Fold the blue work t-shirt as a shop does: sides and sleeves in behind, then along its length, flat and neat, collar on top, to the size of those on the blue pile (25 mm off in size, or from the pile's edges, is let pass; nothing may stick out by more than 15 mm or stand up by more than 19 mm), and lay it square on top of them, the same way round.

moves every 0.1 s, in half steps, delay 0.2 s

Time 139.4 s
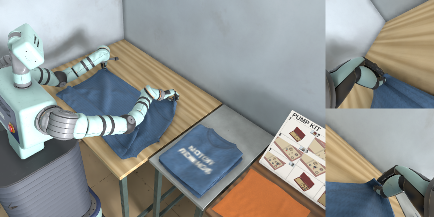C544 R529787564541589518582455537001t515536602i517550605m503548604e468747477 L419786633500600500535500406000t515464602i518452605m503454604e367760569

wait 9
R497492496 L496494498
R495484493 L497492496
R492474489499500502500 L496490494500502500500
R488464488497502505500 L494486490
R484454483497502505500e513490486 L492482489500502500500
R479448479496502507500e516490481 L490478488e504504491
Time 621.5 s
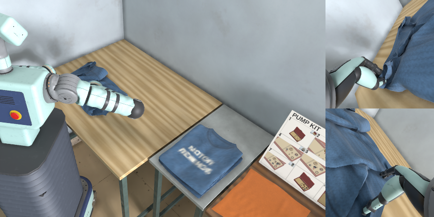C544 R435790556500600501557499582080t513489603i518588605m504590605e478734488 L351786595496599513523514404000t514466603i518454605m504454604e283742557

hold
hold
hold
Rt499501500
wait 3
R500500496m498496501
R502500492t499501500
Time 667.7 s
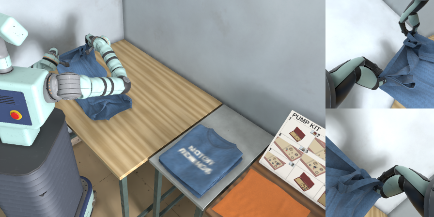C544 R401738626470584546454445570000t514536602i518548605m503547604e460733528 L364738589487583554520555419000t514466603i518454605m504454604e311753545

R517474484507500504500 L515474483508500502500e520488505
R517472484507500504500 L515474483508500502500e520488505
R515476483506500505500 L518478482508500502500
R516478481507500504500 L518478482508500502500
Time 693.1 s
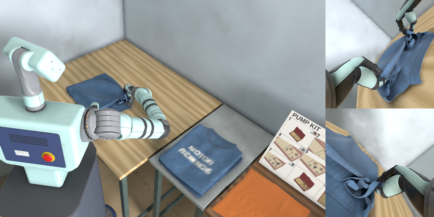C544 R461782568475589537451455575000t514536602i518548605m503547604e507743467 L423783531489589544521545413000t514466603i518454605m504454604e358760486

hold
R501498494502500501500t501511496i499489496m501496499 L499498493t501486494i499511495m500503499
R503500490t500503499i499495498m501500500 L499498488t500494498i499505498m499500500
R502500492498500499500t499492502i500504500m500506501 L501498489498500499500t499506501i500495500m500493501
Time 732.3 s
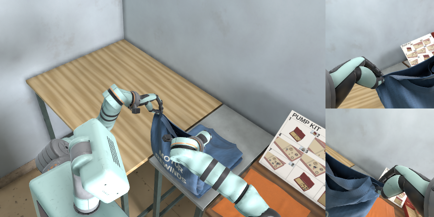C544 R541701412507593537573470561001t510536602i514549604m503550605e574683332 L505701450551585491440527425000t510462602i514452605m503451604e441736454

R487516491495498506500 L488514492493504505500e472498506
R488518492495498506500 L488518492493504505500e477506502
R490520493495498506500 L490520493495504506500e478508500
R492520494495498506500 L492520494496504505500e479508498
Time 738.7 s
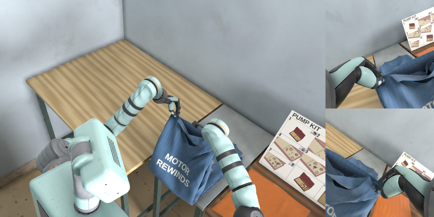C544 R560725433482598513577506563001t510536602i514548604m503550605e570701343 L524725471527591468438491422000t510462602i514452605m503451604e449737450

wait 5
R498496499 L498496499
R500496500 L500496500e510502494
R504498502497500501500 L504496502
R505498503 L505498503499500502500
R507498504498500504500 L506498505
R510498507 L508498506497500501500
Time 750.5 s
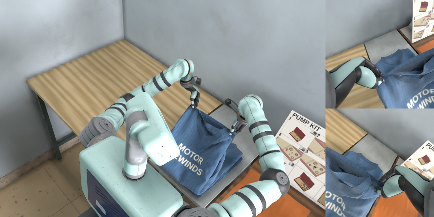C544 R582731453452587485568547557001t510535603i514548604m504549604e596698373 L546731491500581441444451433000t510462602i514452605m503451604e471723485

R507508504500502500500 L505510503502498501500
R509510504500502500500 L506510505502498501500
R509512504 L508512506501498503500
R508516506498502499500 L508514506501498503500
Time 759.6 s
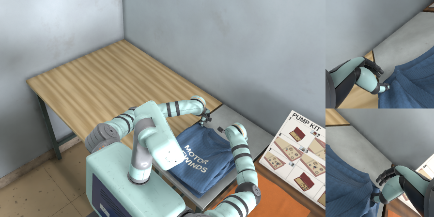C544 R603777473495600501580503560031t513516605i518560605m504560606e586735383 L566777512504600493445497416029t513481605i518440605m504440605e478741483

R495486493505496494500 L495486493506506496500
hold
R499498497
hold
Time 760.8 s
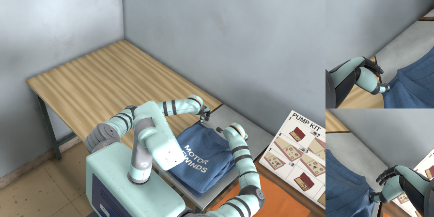C544 R603772472501600506578496562030t513517604i518561605m504561606e588735380 L566772511508600498441503420030t513482605i518440605m504439605e474741485

R497468487496498507500 L489468495490500502500
R498464486497500510500e511478501 L489466495490500502500
R496462485496498512500 L487462494487502503500
R495460484496498513500 L486460493485502504500
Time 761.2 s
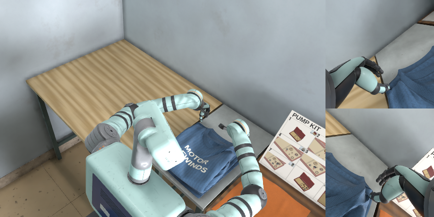C544 R602766470495600504578502563030t513517604i518561605m504561606e590733380 L564766511507599492440498420030t513482605i518440605m504439605e474739486

R494458481496500513500 L483458494485502504500
R492458480495500515500 L481458493487500505500
R493458479495500515500 L479458492485500504500
R492456476495500515500 L477456493485502504500
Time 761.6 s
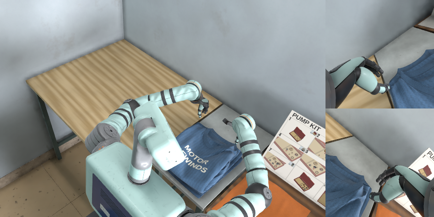C544 R600757467483599500576513563030t513517604i518561605m504561606e593728378 L560757509504598480439486422030t513482605i518440605m504439605e473733488

R490456475494500517500 L476456490484502505500
R490458475494500517500 L473458491484500505500
R489460472493500514500 L470458492484500505500
R489460472493500514500 L471460490484500505500
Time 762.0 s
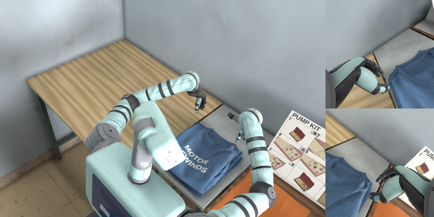C544 R599749462472596496575524562030t513517604i518561605m504561606e595724378 L555749507501595469439476424030t513482605i518440605m504439605e472729490

R489462472495500515500 L471464490485502504500
R489466472496500513500 L472466493487502505500
R489468472496500513500 L472468493487500505500
R491472473496500512500 L475472492487500503500
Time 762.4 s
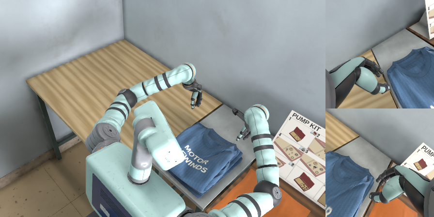C544 R596741457462592493571534561030t513517604i518561605m504561606e597720376 L549741506498591458440466428030t513482605i518440605m504439605e468723492

R492476476496500509500 L477476493489500504500
R492478480496500509500 L479478492492502503500
R493482483498500508500 L481482493494502504500
R495486484499500506500 L485486495495500502500
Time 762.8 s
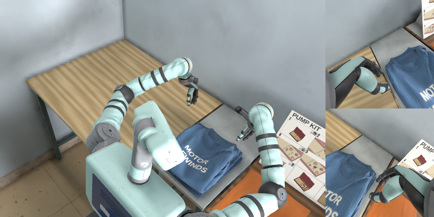C544 R594735451455589490568542560030t513517604i518561605m504561606e600716373 L544735504496587451441458431030t513482605i518440605m504439605e465718494

R496490489497500505500 L491490496496500500500
R497492492 L495492496497500501500
hold
hold
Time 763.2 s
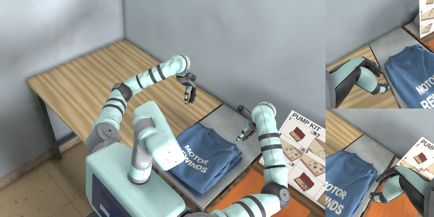C544 R593733449451586489567546559030t513517604i518561605m504561606e601714371 L541733503495585447441455433030t513482605i518440605m504439605e463716494

hold
hold
hold
R498498499
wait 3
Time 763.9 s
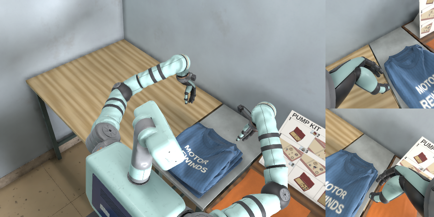C544 R592733449451586488567546559030t513517604i518561605m504561606e601714371 L541733504495585447441455433030t513482605i518440605m504439605e463716494

R500496496 L496498498
R501498494501500498500 L496498498501502498500
R503500490504498497500 L494498499503504499500
R504500488504496497500 L493500501505504498500
R506502487503494495500 L490502502506504496500
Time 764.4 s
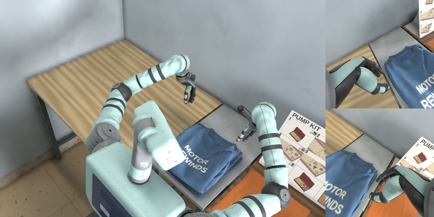C544 R593733449452587489567545559030t513517604i518561605m504561606e601714371 L540733504495585448440455434030t513482605i518440605m504439605e462716494

R508504484505494494500 L487504503506506496500
R507504481505494494500 L486506506507508495500
R511506478506492492500 L486508506508510493500
R511508477507490490500e503532481 L484510505510510494500
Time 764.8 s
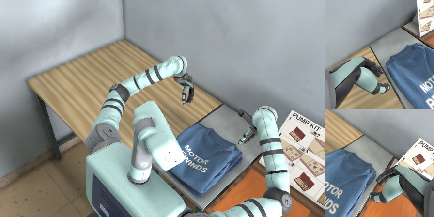C544 R595735445456589490566539564030t513517604i518561605m504561606e603717366 L538735505495588453435461435030t513482605i518440605m504439605e459719494

R512510475507490490500e502534479 L481510506511512492500
R512512475509488491500 L480512508511512492500e483532494
R513512473510486489500 L480514508513512491500e481534493
R512514470509486487500 L478516509515514492500e479534492
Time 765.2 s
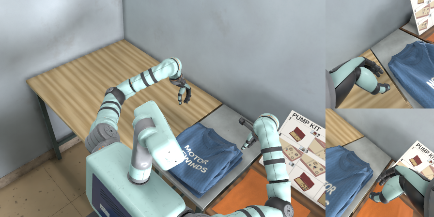C544 R598738441464593493563530572030t513517604i518561605m504561606e604724360 L534738508497592460427470438030t513482605i518440605m504439605e454724494

R513516469510486485500 L475518510513516491500
R515518469512486486500 L475520510514516489500
R514520471511486487500 L478520509516516490500
R513522469512484486500 L477524511516516490500
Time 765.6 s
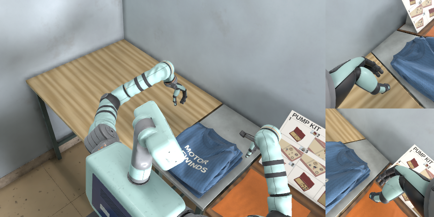C544 R602742435475597497557517580030t513517604i518561605m504561606e604732352 L529743511500596471419483444030t513482605i518440605m504439605e447732491

R513522469512484484500 L475524510517518488500
R512522470512484486500 L476526508517518488500
R512524470513484486500 L476528508515518487500
R510526471515484487500 L476528508512516484500
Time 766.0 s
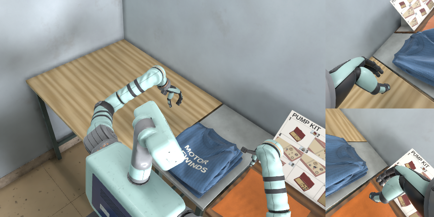C544 R605748428486599504548503588030t513517604i518561605m504561606e602742342 L524749514506598483411498455030t513482605i518440605m504439605e441741487

R509528473516484490500 L477528506512516481500e484554465
R511528474518486491500 L476530508510516480500
R511528472518486491500 L478530509509516482500
R511528474518486491500e462548464 L479532507511514483500
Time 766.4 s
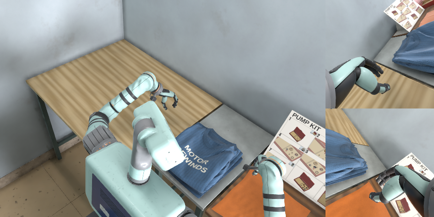C544 R608753424493599514538490592030t513517604i518561605m504561606e599750335 L520755516517598490407512466030t513482605i518440605m504439605e437749481

R510530476518486491500 L479532507511514483500
R507530477518486491500 L479530507509514482500
R506528478516488490500 L482530505509514482500
R507526481515488492500 L484530505510512485500
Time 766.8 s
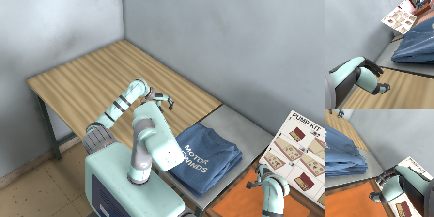C544 R610760419497596527526474593030t513517604i518561605m504561606e590760325 L515763518530595495406528478030t513482605i518440605m504439605e434759474

R507526481514488494500 L484528505509512487500
R506524483512490493500 L485526504507512486500
R503522486512490493500 L487524503506510487500
R503522486512490495500 L489522504505508489500
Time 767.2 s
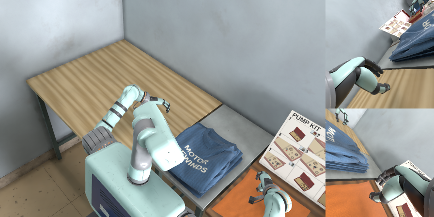C544 R612767415500592538515462591030t513517604i518561605m504561606e583766318 L512770520541591497409540489030t513482605i518440605m504439605e433765467

R504520488509492495500 L490520502505508489500
R503516490509494495500 L490516502506508492500
R503512490509494495500 L493514501504506493500
R502510492506494496500 L493510501504504493500
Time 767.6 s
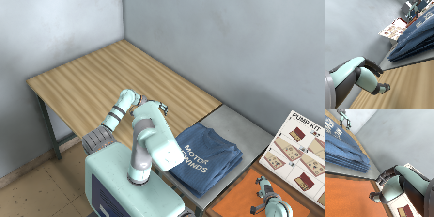C544 R613772413501589547507453588030t513517604i518561605m504561606e577770314 L510776521549587498413549498030t513482605i518440605m504439605e434769463

R499508493504496497500 L494506499503504495500
R500504496503498499500 L496504498
R499500497 L498502499503502499500
hold
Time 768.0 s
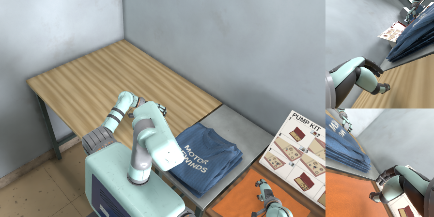C544 R614774412501587550503450587030t513517604i518561605m504561606e575771313 L509778522553585498415553501030t513482605i518440605m504439605e435770462

L498496499500500500500
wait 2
R498496499t499497500i500503500m500503500
R497494501t499492500i500509500m500509500e498504508
R494490504498502499500t500487500i500514500m500514500
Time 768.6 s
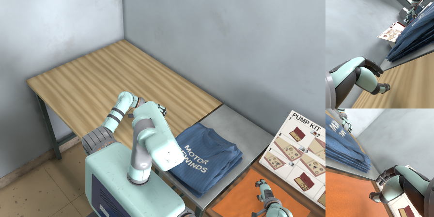C544 R613774412501587550503450587031t513517604i518561605m504561606e575771313 L509778522553585499415553502030t513482605i518440605m504439605e435770462

R490486506496506500500t500483500i500517500m500517500
R489484508495506502500t500483500i500518500m500518500
R487482509495506502500t500483499i500515499m500516500
R485478513493510501500m500510499
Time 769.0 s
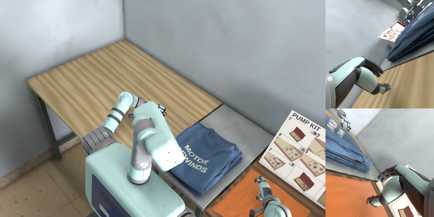C544 R612772413503588547506453588066t513500605i518580606m504579606e575771315 L509778522553585499415553502030t513482605i518440605m504439605e435770462

R482476514493512501500
R479474516492510503500
R478474518490512502500i500501500
R477474520488514501500
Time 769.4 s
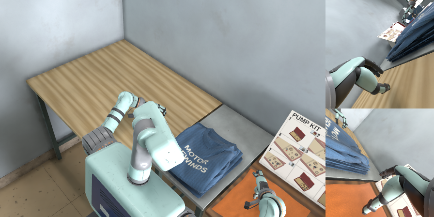C544 R608768416505591542514458590080t513490603i518588604m504589605e578770318 L509778522553585499415553502030t513482605i518440605m504439605e435770462

R472474522487514503500
R472476522487516503500
R471478523487516503500e511496550
R468482524487516503500e508496555
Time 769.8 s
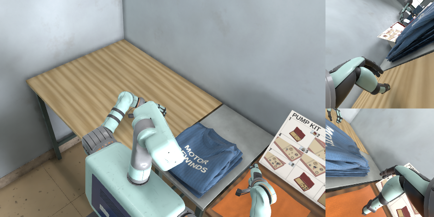C544 R603763421508594532525467591080t513489603i518589604m504589605e581769326 L509778522553585499415553502030t513482605i518440605m504439605e435770462

R466488523487518503500e506494556
R465494525487520505500e500496558
R463496526488520505500e492498561
R458496526490520506500
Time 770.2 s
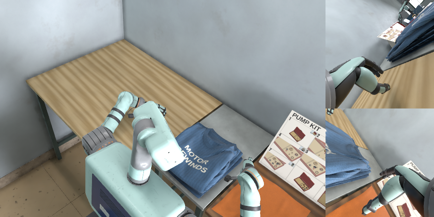C544 R596761426509597522537476590080t513489603i518589604m504589605e582768335 L509778522553585499415553502030t513482605i518440605m504439605e435770462

R457498528490520506500
R457500528490520506500
R461500525490520506500
R464500523492518507500
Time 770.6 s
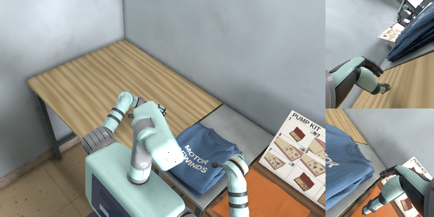C544 R586761433507599512554486583080t513489603i518589604m504589605e578768352 L509778522553585499415553502030t513482605i518440605m504439605e435770462

R467502522493518505500e477494547
R471504517491518505500e493488537
R478504514491516505500e498486530
R486510511494512504500e507486517
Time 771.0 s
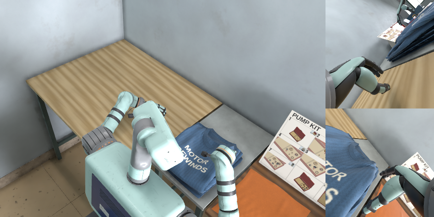C544 R579762438504600506564493576080t513489603i518589604m504589605e573768361 L509778522553585499415553502030t513482605i518440605m504439605e435770462

R489520508496510503500e517488502
R494530504498506504500e515496492
R497538501498504504500e507502486
R497536501e505504485
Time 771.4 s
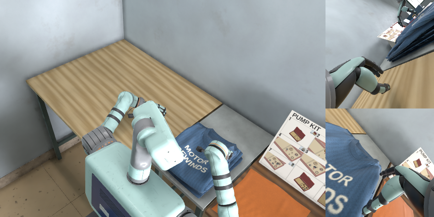C544 R576766441502600501571498570080t513489603i518589604m504589605e574766365 L509778522553585498415553502030t513482605i518440605m504439605e435770462

R498528499e507502486
R499522497
R500516496
R500510496
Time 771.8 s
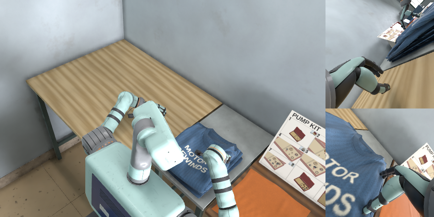C544 R576774441501600500572500569080t513489603i518589604m504589605e575766362 L509778522553585498415553502030t513482605i518440605m504439605e435770462

R499504497
hold
hold
R501498498
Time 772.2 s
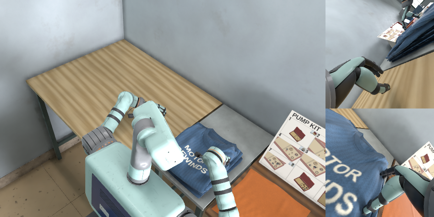C544 R576777441500600500572500569080t513489603i518589604m504589605e575767360 L509778522553585498415553502030t513482605i518440605m504439605e435770462

hold
R499502497i499500500
R499504497
hold
R499502497
R499504497
Ri501500500
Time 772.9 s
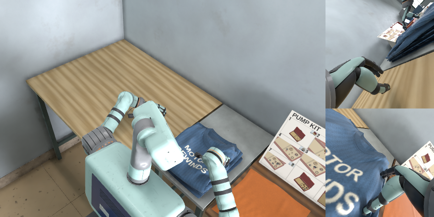C544 R576778441500600500572500569080t513489603i517589604m504589605e575767360 L509778522553585498415553502030t513482605i518440605m504439605e435770462

R501502498
R501502498
R499502497
R499504497
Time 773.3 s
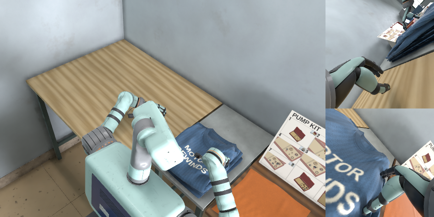C544 R576779441500600500572500569080t513489603i518589604m504589605e575767359 L509778522553585498415553502030t513482605i518440605m504439605e435770462

Rt500500499i500499500
R499504497
hold
R499504497t501501500
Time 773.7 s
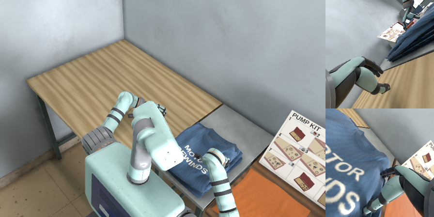C544 R576779441500600500572499569080t513489603i518590604m504589605e576767359 L509778522553585498415553502030t513482605i518440605m504439605e435770462

Rt501504501
R500504496t501505502m500501501
R501506498t501506502i501498501
R501504498t501506502i501496501
Ri500495501m499500500
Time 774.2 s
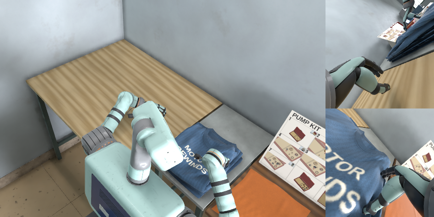C544 R576780441501600500572499569080t513490603i518590603m504590605e576767359 L509778522553585498415553502030t513482605i518440605m504439605e435770462

Rt501506501i500494501
Rt501505501i500493502
Ri500492503
Rt500502500i500490503
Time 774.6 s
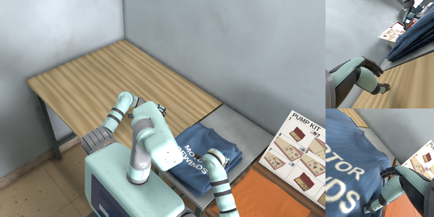C544 R576780441500600500572499569080t514491603i518589603m503590606e576767359 L509778522553585498415553502030t513482605i518440605m504439605e435770462

Ri500489503
Ri500488503
hold
Rt499502500i500488502
Rt499503500m500500499
hold
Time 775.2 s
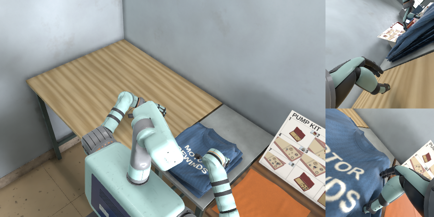C544 R576779441501600501572499569080t513492603i518585605m503590606e576767359 L509778522553585498415553502030t513482605i518440605m504439605e435770462

Rt499502500
hold
R497506496499500502500m500501500
hold
hold
Ri499490502
hold
Rm500501501
Ri500490502
R499506497t500502501
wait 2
Rt501502500
Rm501501499
hold
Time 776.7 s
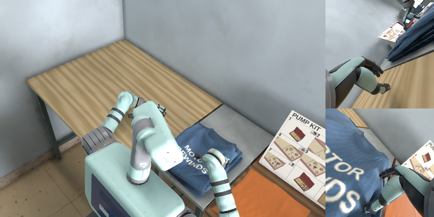C544 R576779441501600501572499569080t513493603i517584606m504590605e576767359 L509778522553585498415553502030t513482605i518440605m504439605e435770462

hold
Ri501490502
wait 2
Rm499501500
hold
R497504496
R499498497
R499488497i500491501
R499476497m499500500
R500464500497500501500i500496500m500499500
